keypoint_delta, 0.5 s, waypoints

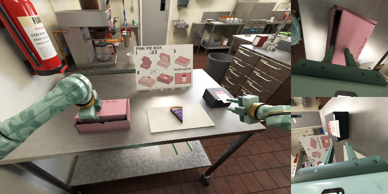R 422 401 418, -8 53 84, 20 84 -51, 36. L -223 404 358, -4 94 33, -11 -34 94, 34. Base. Head -5 40. Camera 1409, 0 64 77, 100 0 0

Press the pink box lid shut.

R548515518499508497484507491 L500502501500501495499498503 B500500500
